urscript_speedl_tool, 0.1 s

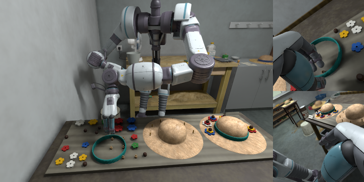R -86 339 1051, 58 62 53, 65 4 -76, 119, tips 21 -14 152, 30 130 154, 6 130 155. L -134 464 575, 1 100 0, -13 0 99, 23, tips 21 -35 153, 34 -79 154, 9 -79 154. Base. Camera 541, 0 41 91, 100 1 0

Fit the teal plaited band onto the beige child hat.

speedl(in_tool([0.000, 0.000, 0.000, 0.00, 0.00, 0.00]), a=5) # right
rq_move(0) # right
set_thumb([0.000, 0.000, 0.000]) # right
set_index([0.000, 0.000, 0.000]) # right
set_middle([0.000, 0.000, 0.000]) # right
speedl(in_tool([0.007, -0.005, 0.000, 0.00, 0.00, -0.05]), a=5) # left
rq_move(239) # left
set_thumb([-0.001, 0.038, 0.013]) # left
set_index([0.001, -0.021, 0.011]) # left
set_middle([0.003, -0.025, 0.012]) # left
set_base([0.000, 0.000, 0.00])
